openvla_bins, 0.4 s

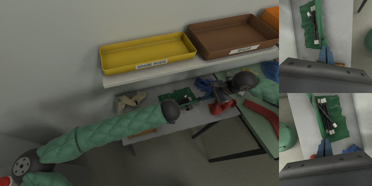R 362 30 734, -43 39 82, -21 -92 32, 2. L 167 100 703, 26 15 95, -2 99 -15, 2. Base. Camera 748, -3 -52 -85

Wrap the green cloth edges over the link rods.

126 128 127 128 128 128 9 131 127 129 128 128 128 0 128 128 128
